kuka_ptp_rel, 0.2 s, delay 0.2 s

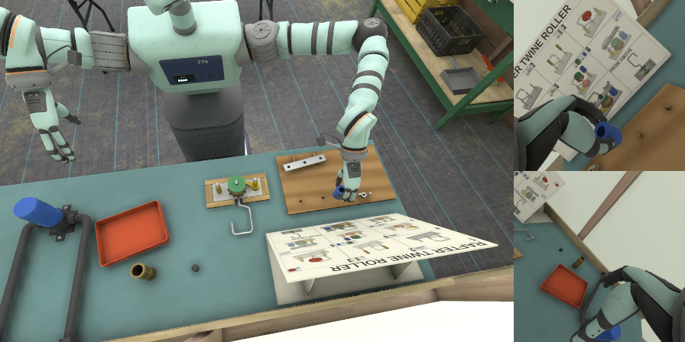R joints 141 99 -86 126 -114 101 -153, 449 -254 1096, 0 0 -100, 100 0 0, 81, tips 13 -10 103, 18 89 104, 3 90 105. L joints 97 95 -83 105 95 -58 55, 588 378 905, 0 0 -100, -100 0 0, 24, tips 13 -20 104, 20 -56 105, 6 -57 105. Torso joints 137. Base. Camera 821 86 1545, -46 9 -88, 16 99 2

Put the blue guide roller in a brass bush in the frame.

R: PTP_REL {A1 -0.06, A2 -0.01, A3 -0.02, A4 0.06, A5 -0.01, A6 -0.06, A7 0.08}
L: PTP_REL {A1 2.97, A2 -3.34, A3 0.10, A4 5.21, A5 -1.59, A6 -5.75, A7 10.96}
L: GRIP(9.3)
L: SET_thumb({thumb_x 0.3, thumb_y -1.5, thumb_z -0.5})
L: SET_index({index_x -0.4, index_y 1.0, index_z 0.1})
